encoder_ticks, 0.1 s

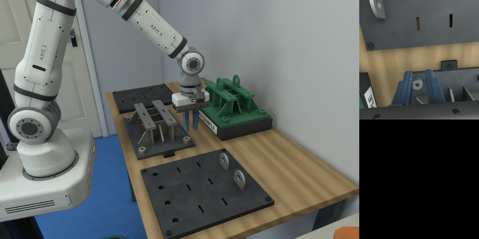R joints 1 20 116 1 45 80, 516 -8 104, 0 1 -100, -99 -14 0, 20. Torso joints 484. Base. Camera 337 -709 527, 17 86 -48, 98 -22 -3
2062,2270,3366,2056,2559,2962,20,484,0,0,2048

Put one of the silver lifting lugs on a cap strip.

2118,2321,3291,2050,2580,2909,20,484,0,0,2048
